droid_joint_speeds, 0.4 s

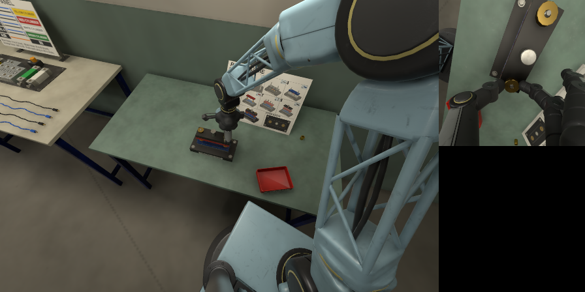R joints -40 26 15 116 -10 38 26, 407 456 144, 0 0 -100, 81 58 0, 24, tips 0 -25 176, 30 100 175, 0 23 178, -30 98 175. Torso joints 486. Camera -3 239 822, 43 27 -86, 53 -85 0

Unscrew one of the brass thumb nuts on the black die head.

[0.24, 0.03, 0.29, 0.00, -0.21, 0.02, -1.05, 0.83, 0.000, -0.030, 0.009, 0.000, 0.013, -0.007, 0.000, 0.045, 0.015, 0.000, 0.015, -0.008, 0.000]
